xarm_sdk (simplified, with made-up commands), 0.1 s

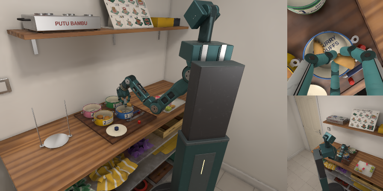R 463 343 104, 22 -13 -97, -44 -90 2, 15, tips 0 -4 151, 18 10 152, -20 12 152. Base. Camera -792 465 760, 89 -19 -42, -19 -98 4
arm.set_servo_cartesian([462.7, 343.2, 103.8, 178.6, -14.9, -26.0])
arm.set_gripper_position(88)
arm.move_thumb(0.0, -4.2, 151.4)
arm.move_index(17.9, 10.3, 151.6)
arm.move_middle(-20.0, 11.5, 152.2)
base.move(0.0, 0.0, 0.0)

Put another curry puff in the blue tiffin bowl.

arm.set_servo_cartesian([462.7, 343.3, 93.7, 178.6, -14.9, -26.0])
arm.set_gripper_position(5)
arm.move_thumb(0.0, -3.4, 151.1)
arm.move_index(16.5, 10.1, 151.3)
arm.move_middle(-16.1, 9.2, 150.6)
